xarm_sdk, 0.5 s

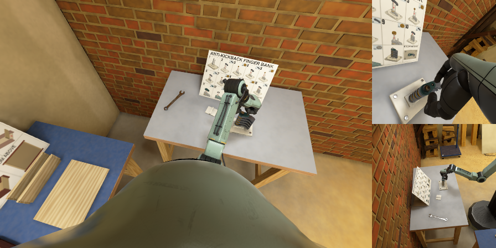R 635 -280 1011, 0 0 -100, 30 -95 0, 16, tips 22 32 129, 23 81 131, 8 52 89, -13 48 79. Base. Camera 100 4 1709, 53 3 -85, 5 -100 0
arm.set_servo_cartesian([634.7, -280.3, 1010.5, 179.8, 0.0, 17.5])
arm.set_gripper_position(118)
arm.move_thumb(21.9, 31.7, 128.7)
arm.move_index(22.8, 81.2, 130.6)
arm.move_middle(8.3, 52.3, 88.8)
arm.move_ring(-13.2, 48.2, 79.4)
base.move(0.0, 0.0, 0.0)

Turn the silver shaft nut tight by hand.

arm.set_servo_cartesian([601.3, -263.5, 1050.7, 179.9, 0.0, 32.4])
arm.set_gripper_position(116)
arm.move_thumb(22.1, 31.0, 128.7)
arm.move_index(22.5, 80.7, 130.6)
arm.move_middle(8.3, 52.3, 88.6)
arm.move_ring(-13.3, 48.2, 79.6)
base.move(-0.1, 0.0, 0.0)
